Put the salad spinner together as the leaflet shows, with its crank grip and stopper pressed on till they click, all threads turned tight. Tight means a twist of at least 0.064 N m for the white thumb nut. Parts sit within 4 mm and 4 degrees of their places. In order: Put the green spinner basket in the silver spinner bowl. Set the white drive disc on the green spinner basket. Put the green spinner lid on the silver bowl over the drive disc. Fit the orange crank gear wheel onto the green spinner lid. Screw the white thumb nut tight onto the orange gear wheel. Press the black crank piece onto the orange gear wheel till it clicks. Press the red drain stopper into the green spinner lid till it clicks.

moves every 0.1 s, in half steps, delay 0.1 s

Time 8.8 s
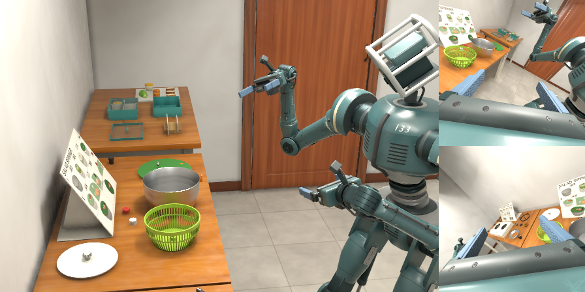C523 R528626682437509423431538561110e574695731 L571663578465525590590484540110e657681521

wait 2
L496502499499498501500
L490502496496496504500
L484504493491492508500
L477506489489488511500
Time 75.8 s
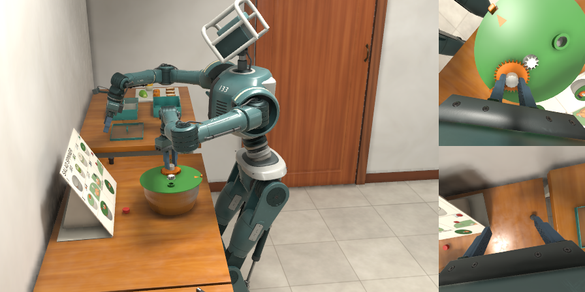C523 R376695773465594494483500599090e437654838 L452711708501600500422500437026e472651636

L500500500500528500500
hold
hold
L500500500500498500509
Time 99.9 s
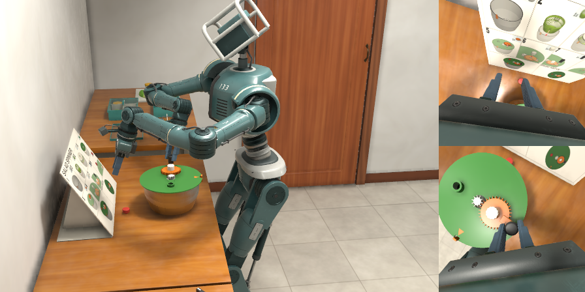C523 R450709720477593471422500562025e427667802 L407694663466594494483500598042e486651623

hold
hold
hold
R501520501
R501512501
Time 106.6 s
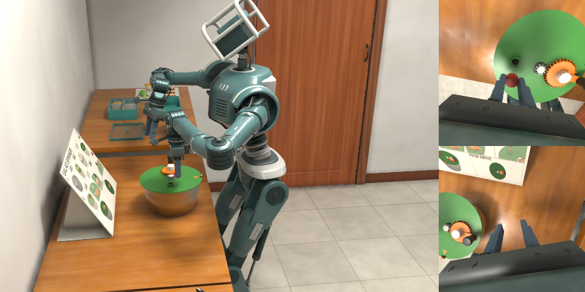C523 R426695746475595483446500584037e432656829 L461705679500600500488500599026e500656615

hold
hold
L480510500
L463520500
L462530499
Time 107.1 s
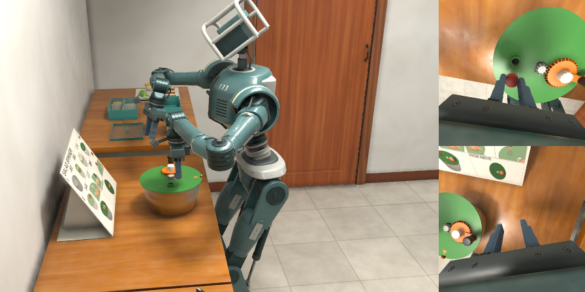C523 R426694746475595483446500584037e432656829 L461707679500600501488499599026e500657615

L473532499
L486522500
L494508500
hold
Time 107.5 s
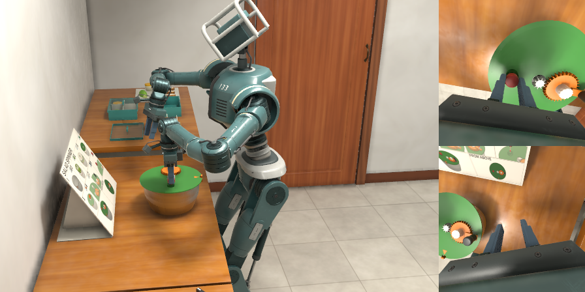C523 R426694746474595483446500584037e432655829 L455712679501600500489500599026e497660617

hold
L497502500
L497498500
hold
hold
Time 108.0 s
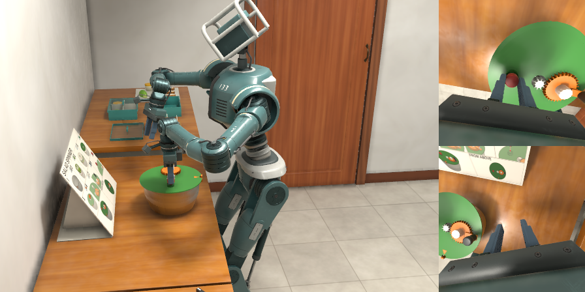C523 R426695746475595483446500584037e432656829 L455712679500600501489499599026e497660617

L500500500
L499504499
L500506500
L500504500
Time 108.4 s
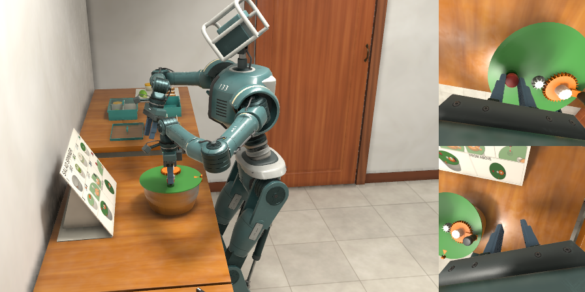C523 R426695746475595483446500584037e432656829 L454712679500600501488499599026e497660617

L500502500
hold
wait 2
L500504500
L500508500
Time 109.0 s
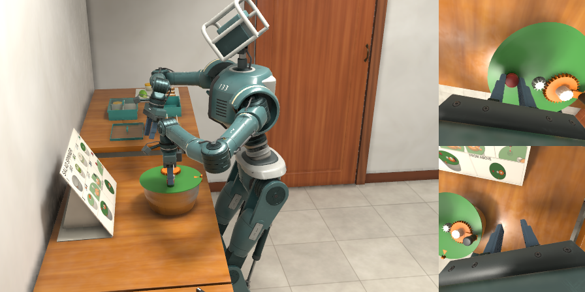C523 R426695746475595483446500584037e432656829 L454713679500600501488499599026e497660617

L500512500
L500514500
L500516500
L501520501
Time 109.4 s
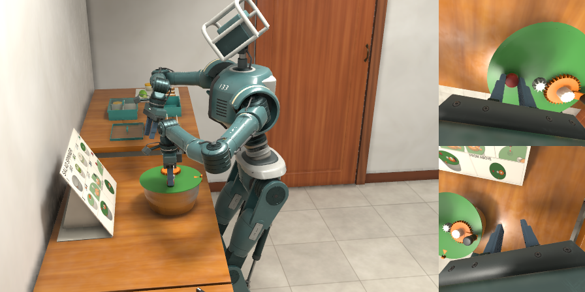C523 R426694746474595483446500584037e432655829 L454714679500600500488500599026e497660617

L501524501
L501528501
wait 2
L500518500
L500510500
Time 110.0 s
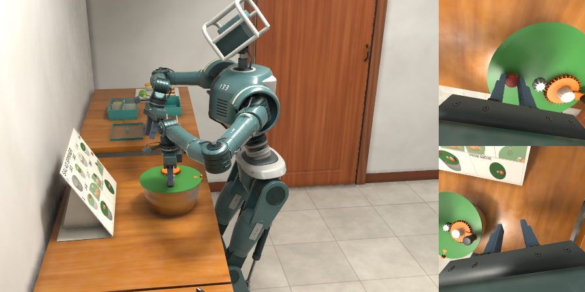C523 R426695746474595483446500584037e432656829 L454714679499600500488500599026e497660617

L500504500
L500502500501500499516
L500500500
hold
